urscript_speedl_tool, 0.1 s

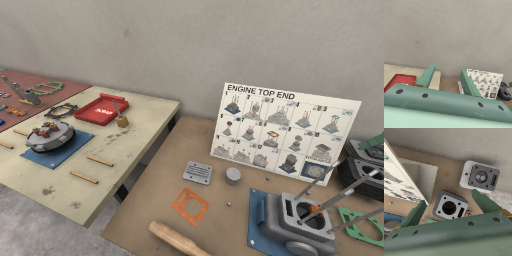R 575 317 292, 1 94 33, 99 -5 11, 110. L -238 -42 280, 40 26 88, 91 0 -41, 60. Base. Head 0 41. Camera 495, 0 66 75, 100 0 0

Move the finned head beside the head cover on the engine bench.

speedl(in_tool([0.010, 0.257, 0.119, -0.20, 0.14, 0.65]), a=5) # right
rq_move(0) # right
speedl(in_tool([0.000, 0.000, 0.000, 0.00, 0.00, 0.00]), a=5) # left
rq_move(117) # left
set_base([0.000, 0.000, 0.00])
set_head([0.00, 0.00])
